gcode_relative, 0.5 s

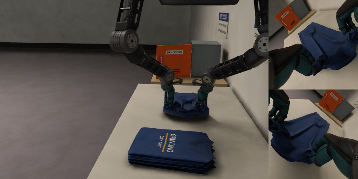R 254 -73 899, -7 -2 -100, 99 12 -7, 3, tips 16 40 123, 21 58 125, 4 58 124, -12 56 122. L 253 104 902, -6 1 -100, -99 13 6, 2, tips 17 -41 123, 22 -59 125, 4 -58 125, -13 -54 122. Base. Camera -1253 75 1419, 95 15 -27, 15 -99 0

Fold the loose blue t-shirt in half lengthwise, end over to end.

T1 G91 G1 X-4.2 Y13.1 Z-0.1 A-0.1 B0.0 C3.0 S0.4
T2 G91 G1 X-12.9 Y12.7 Z0.2 A0.0 B0.0 C3.1 S0.0
T2 M100 (index) -0.1 1.0 -0.6
M100 (base) 6.6 0.0 -2.8
